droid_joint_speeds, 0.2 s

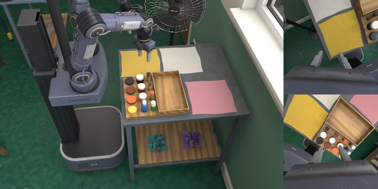R joints -13 18 13 108 -23 64 -2, 391 -105 259, 1 3 -100, 65 -76 -1, 51. L joints -49 5 -47 130 -23 40 -10, 346 221 205, 17 -4 -99, -46 -89 -5, 52. Torso joints 551. Base. Camera 274 -1202 1238, 6 65 -76, 99 -10 -1

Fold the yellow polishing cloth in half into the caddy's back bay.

[-0.03, 0.25, 0.08, 0.12, -0.13, -0.31, -0.26, 0.54, 0.37, 0.30, 0.09, -0.05, 0.41, -0.25, -1.13, 0.53, 0.000, 0.000, 0.000, 0.00]
